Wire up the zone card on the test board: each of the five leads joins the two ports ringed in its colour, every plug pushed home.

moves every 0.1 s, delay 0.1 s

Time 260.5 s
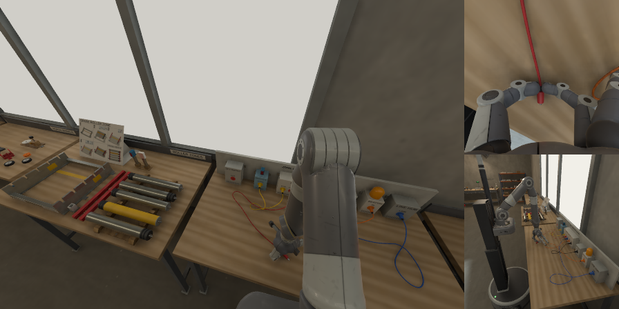C539 R560723336506600504585493552002t500485658i530625657m500510661r470625656e549556321

Rt500509496i500492507m500485492r500493506
R500497500i500492506r500492506
R500493500i500492506r500492506
R500487500t500507497i500492506m500489494r500492506
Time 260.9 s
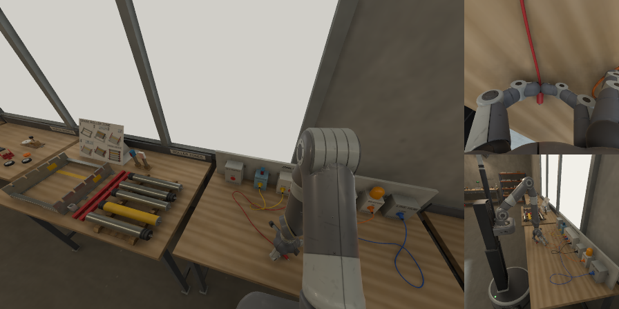C539 R560723336506600504585493552000t500485657i530618663m500508659r470618662e548556320

R500483500t500505498i500492505m500492496r500492505
R500480500t500503499i500495503m500495498r500494504
R500481500i500501499r500497502
R500489500i500503498r500501500
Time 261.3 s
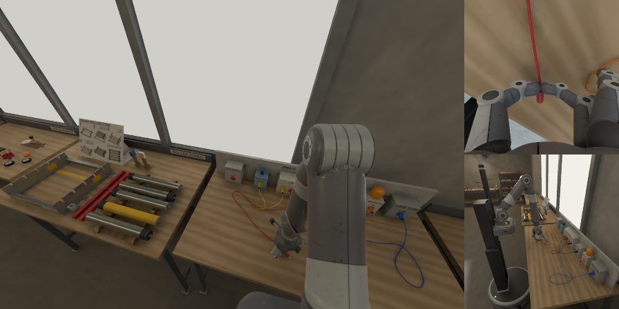C539 R560716336506600504585492552000t500485658i530608670m500509660r470609668e549550314

R500497500i500503498r500503498
R500500500i500502498r500504498
Ri500503498r500503498
R500498501r500502499
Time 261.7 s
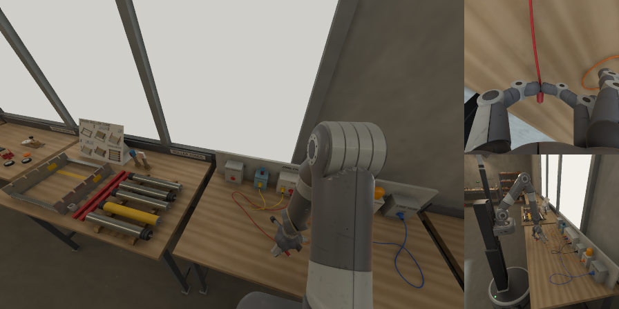C539 R560713336506600504585493552000t500485658i530611668m500509661r470611667e549548311

R499491507500499500500r500501499
R496484513500496500500
R486481520500486499500e497490487
R475483527500474498500e492494492
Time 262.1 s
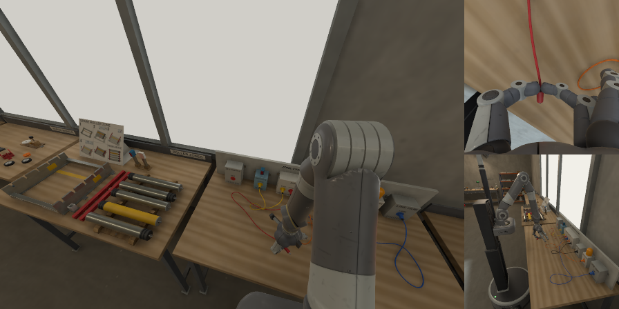C539 R559709339506600504583492555000t500485658i530614666m500509661r470613666e549545308

R468489532500467497500e490499499
R465494536501464498500e492504505
R464497540502463499500e495508510
R463498543502462499500e498511514
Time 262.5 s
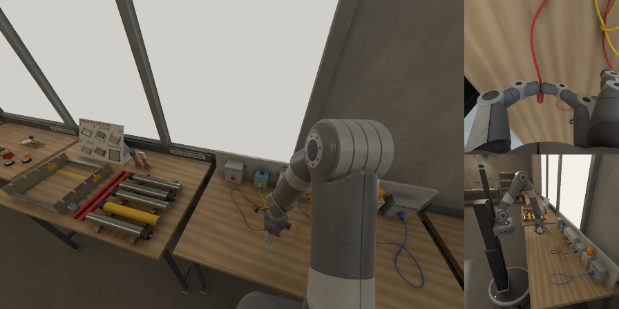C539 R546704353507599508549490586000t500485658i530614666m500509661r470613666e545545307

R462500545502463498500e502514518
R462501546502463499500e505517520
R462502546502463500500e507520522
R463503547503463500500e510524524
